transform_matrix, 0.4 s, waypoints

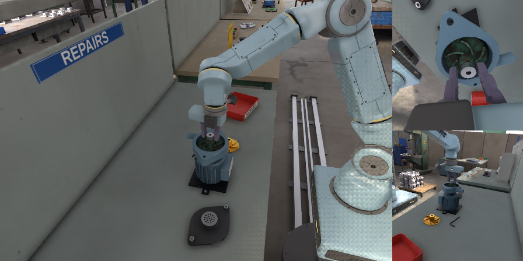R 524 72 187, 0 1 -100, 99 -17 0, 31. Camera 388 629 648, 26 -75 -61, -96 -29 -6
matrix: 0.168 0.986 0.004 0.524 0.986 -0.168 0.014 0.072 0.014 0.002 -1.000 0.187; gripper: 0.031

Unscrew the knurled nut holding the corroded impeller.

matrix: 0.853 0.522 0.006 0.530 0.522 -0.853 0.008 0.082 0.010 -0.004 -1.000 0.186
